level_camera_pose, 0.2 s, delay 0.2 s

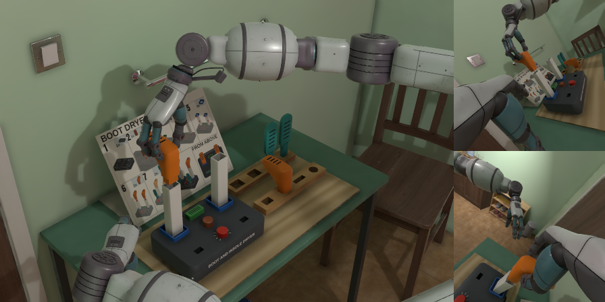R -150 820 1182, -1 100 0, -69 0 -73, 41, tips 21 28 153, 29 88 154, 5 89 154. L -221 972 944, 0 91 42, 0 42 -91, 119, tips 22 14 152, 30 -130 154, 6 -130 154. Base. Camera 1183, 0 58 82, 100 0 0
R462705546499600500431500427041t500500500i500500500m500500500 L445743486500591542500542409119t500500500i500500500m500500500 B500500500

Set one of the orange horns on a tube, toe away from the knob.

R463706546498600500431499427026t502524494i500485497m500490497
